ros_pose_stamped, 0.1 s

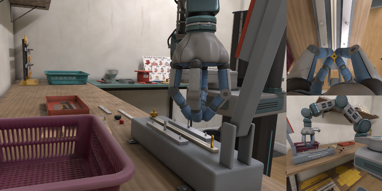R 514 324 125, 0 6 -100, -58 81 5, 13, tips 0 -16 157, 16 0 157, 0 16 157, -16 0 157. Camera 871 663 230, -54 -83 -15, -84 54 3
pose: {position: {x: 0.5137, y: 0.3240, z: 0.1254}, orientation: {x: -0.304, y: 0.952, z: 0.027, w: 0.009}}
gripper: {position: 0.0129}
thumb: {thumb_x: 0.0000, thumb_y: -0.0162, thumb_z: 0.1567}
index: {index_x: 0.0163, index_y: 0.0000, index_z: 0.1569}
middle: {middle_x: 0.0000, middle_y: 0.0157, middle_z: 0.1570}
ring: {ring_x: -0.0157, ring_y: 0.0000, ring_z: 0.1567}

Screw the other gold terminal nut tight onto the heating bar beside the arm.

pose: {position: {x: 0.5178, y: 0.3505, z: 0.1209}, orientation: {x: -0.312, y: 0.950, z: 0.028, w: 0.015}}
gripper: {position: 0.0000}
thumb: {thumb_x: 0.0000, thumb_y: -0.0055, thumb_z: 0.1514}
index: {index_x: 0.0000, index_y: 0.0000, index_z: 0.1481}
middle: {middle_x: 0.0000, middle_y: -0.0009, middle_z: 0.1480}
ring: {ring_x: -0.0004, ring_y: 0.0000, ring_z: 0.1482}
